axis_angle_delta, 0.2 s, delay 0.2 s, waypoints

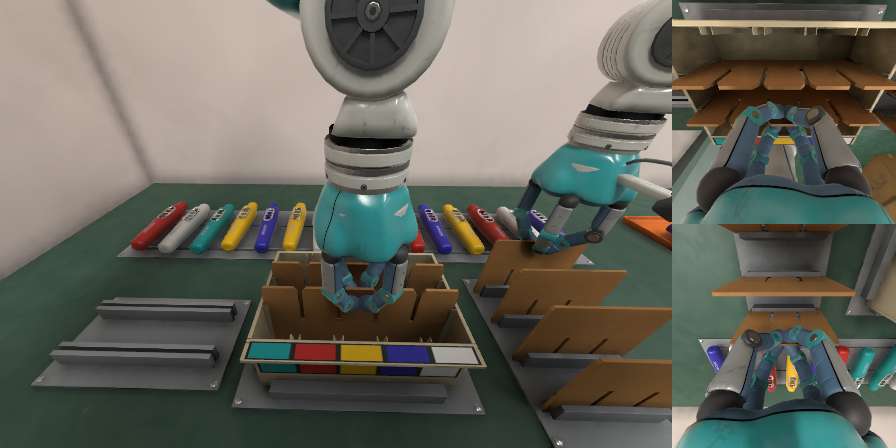R 413 -270 98, 0 0 -100, 72 69 0, 1, tips 0 -7 122, 7 0 122, 0 8 122, -8 0 123. L 329 -23 98, -2 -1 -100, 70 -72 -1, 1, tips 0 7 123, 7 0 123, 0 -8 123, -8 0 123. Base. Head 0 34. Camera 166 0 295, 83 0 -56, 0 -100 0

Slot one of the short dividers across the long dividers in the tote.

right position: 0.0 0.0 0.3; rotation: -0.01 0.19 0.98 0.9; gripper: 0.0; thumb: 0.0 1.7 -1.2; index: -2.1 -0.4 -1.5; middle: 0.0 -2.0 -1.4; ring: 2.1 -0.4 -1.4
left position: 0.0 0.0 -0.3; rotation: -0.54 -0.84 -0.07 0.1; gripper: 0.0; thumb: 0.0 -1.1 -0.6; index: -1.5 0.1 -0.9; middle: 0.0 1.5 -0.9; ring: 1.5 0.1 -0.9
base: 0.0 0.0 0.0
head: -0.4 0.1
